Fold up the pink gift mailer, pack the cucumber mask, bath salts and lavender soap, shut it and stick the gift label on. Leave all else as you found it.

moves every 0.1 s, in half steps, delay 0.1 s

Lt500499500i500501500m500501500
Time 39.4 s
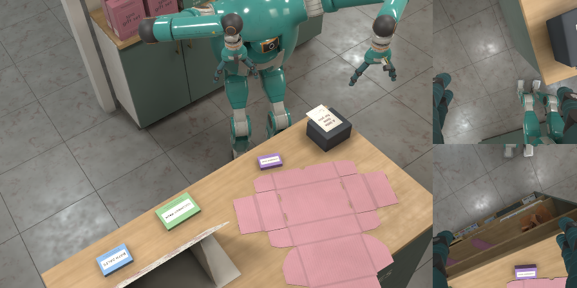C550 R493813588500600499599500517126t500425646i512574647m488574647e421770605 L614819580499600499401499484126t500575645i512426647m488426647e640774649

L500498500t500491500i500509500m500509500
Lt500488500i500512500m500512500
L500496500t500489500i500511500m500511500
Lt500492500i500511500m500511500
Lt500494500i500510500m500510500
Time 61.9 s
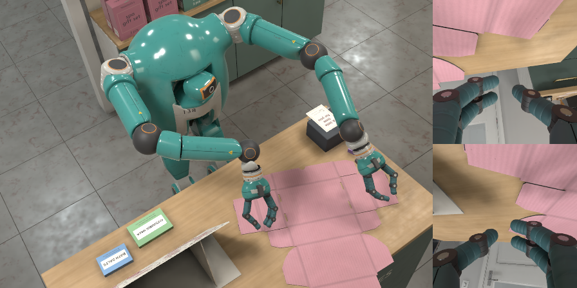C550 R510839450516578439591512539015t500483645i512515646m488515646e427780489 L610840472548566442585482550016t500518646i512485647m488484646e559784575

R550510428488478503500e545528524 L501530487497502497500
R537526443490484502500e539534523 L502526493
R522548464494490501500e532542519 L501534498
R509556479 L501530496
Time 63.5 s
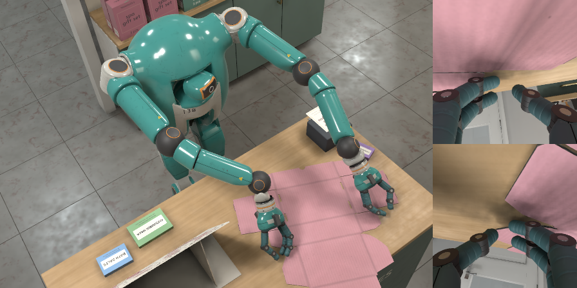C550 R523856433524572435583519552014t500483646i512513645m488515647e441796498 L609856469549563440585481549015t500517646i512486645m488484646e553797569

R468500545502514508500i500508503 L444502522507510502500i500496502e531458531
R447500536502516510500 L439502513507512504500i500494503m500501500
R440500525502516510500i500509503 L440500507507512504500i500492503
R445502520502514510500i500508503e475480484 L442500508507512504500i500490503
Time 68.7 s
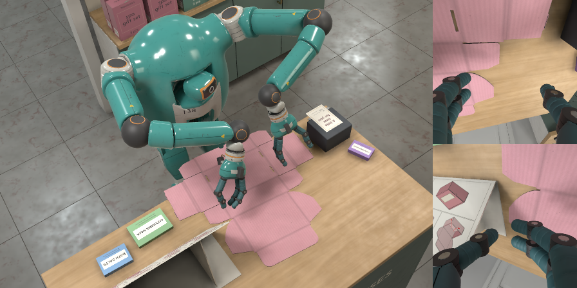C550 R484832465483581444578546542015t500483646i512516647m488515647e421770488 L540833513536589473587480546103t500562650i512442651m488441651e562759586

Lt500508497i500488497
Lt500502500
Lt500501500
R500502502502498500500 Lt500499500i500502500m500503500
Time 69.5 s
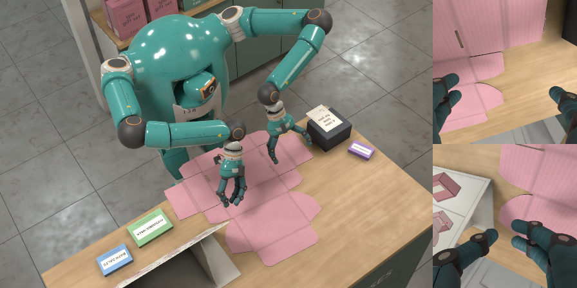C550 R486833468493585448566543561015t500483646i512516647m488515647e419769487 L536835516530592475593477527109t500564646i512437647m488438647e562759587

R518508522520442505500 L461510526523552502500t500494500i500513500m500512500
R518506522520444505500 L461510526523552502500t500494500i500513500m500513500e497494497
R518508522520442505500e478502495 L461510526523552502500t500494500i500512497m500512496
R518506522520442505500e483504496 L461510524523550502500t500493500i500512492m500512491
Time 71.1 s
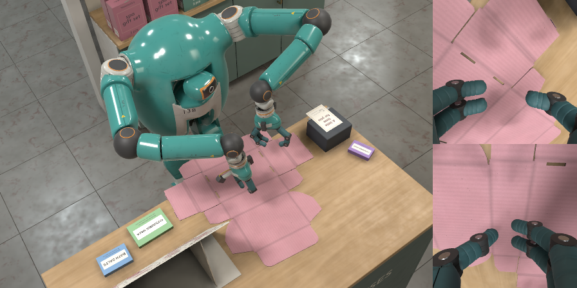C550 R499838485517598504447506585015t500483646i512516647m488515647e414778485 L522838525516598485591479463042t500531630i512472630m488473631e561758586

Lt500498500i500500501m500499500 B480507491
Lt500498500i500499500 B466513485
Li500499500m500499500 B456516480
B454516479
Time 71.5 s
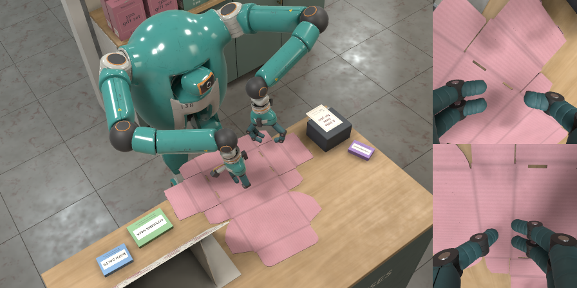C550 R493838493517598504450505586015t500483646i512516647m488515647e410778493 L518838532516598485589479460040t500529630i512472631m488472631e559758591

B461514482
Li500501500 B473510488
hold
hold
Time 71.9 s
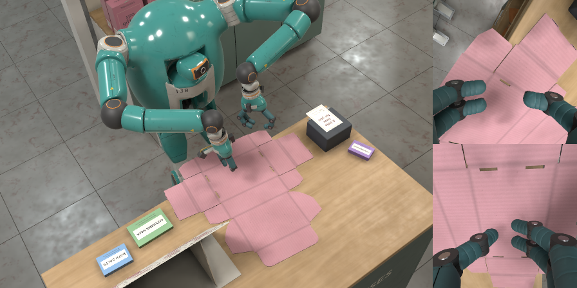C550 R485838508518598502454506589015t500483646i512516647m488515647e400778513 L511838546515597484587479456040t500529630i512472631m488472631e555758602

hold
hold
hold
hold
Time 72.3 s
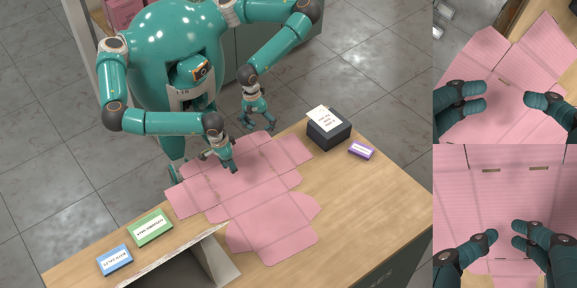C550 R485838506518598503454506589015t500483646i512516647m488515647e400778513 L512838544515598484587479456040t500529630i512472631m488472631e555758602

hold
hold
hold
hold
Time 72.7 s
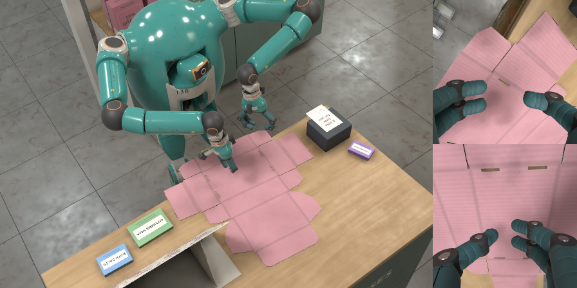C550 R485838506518598503454506589015t500483646i512516647m488515647e400778513 L512838544515598484587479456040t500529630i512472631m488472631e555758602

R525508467 L478508503499516496500
R551516431 L458516504498534492500
R559520421 L452518506498538490500
R554516427 L456514505496534493500
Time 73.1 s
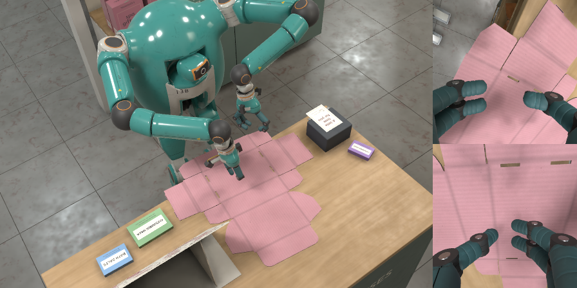C550 R491840499517598503454505589015t500483646i512516647m488515647e408780514 L507840545516597482581476446040t500529630i512473631m488472631e553759600

R544522439 L456514507496534493500
R537536451 L454516507498536492500
R525546467 L454520507496536491500
R510554483 L456522507494534491500
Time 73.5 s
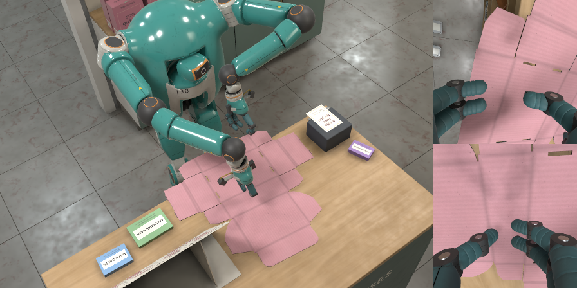C550 R502846485517598504454505589015t500483646i512516647m488515647e426786522 L496843546517595474559469425040t500529630i512473631m488472631e549760594

R503548495 L463528507493528489500
R500534500 L473536507489520490500e474516469
R502522500 L484540508487512491500
R500520500 L492540508485504491500
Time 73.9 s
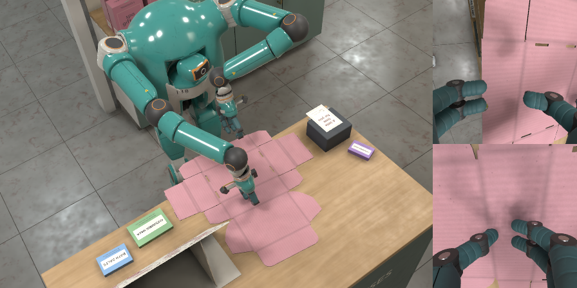C550 R502855484518598503454506589015t500483646i512516647m488515647e431791526 L489850548518592464542460418040t500529630i512473631m488472631e544763587

R500516500 L496532507488500495500
L499516502
hold
L501500498500500500500
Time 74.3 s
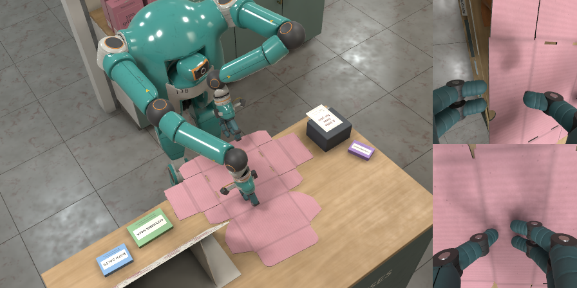C550 R502856484518598503454506589015t500483646i512515645m488515647e432793526 L488855549521588458540453421040t500529630i512473631m488472631e541768583

Ri500502502
L502510500
R501512498 L501528498
Ri500503502 L503540495
R501512496500500498500 L504536491
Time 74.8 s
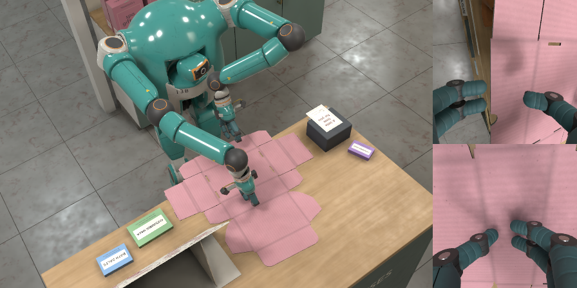C550 R502856484517598503454505589015t500483646i512515645m488515647e432793526 L488858549521589459540453421040t500529630i512473631m488472631e541770582

Ri500504503 L507526488
L510512483
R500512498 L511502479
L513498476
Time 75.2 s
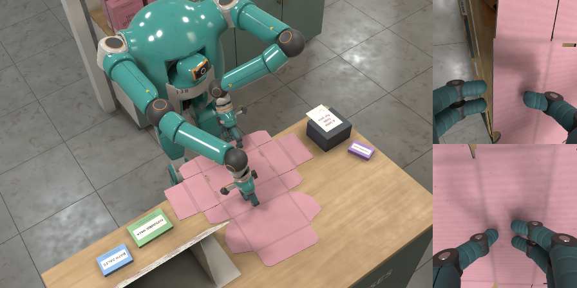C550 R502856484518598503454506589015t500483646i512515645m488515647e432793526 L489864547521589459540454421040t500529630i512473631m488472631e541775582

Ri500504503 L509490479
L505476488502500501500
L504466491507500504500
Ri500505504 L507464486512500507500
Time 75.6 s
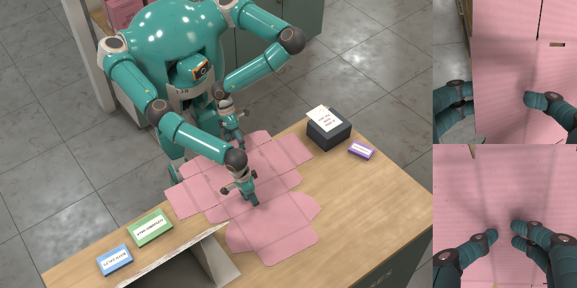C550 R502856484518598503454506589015t500483646i512515646m488515647e432793526 L491863543521589459540454421040t500529630i512472631m488472631e542773583

L513462478517500508500
L515454471521500509500
Ri500506503 L514442467519500510500m500501500
L514430467515500509500i500500499
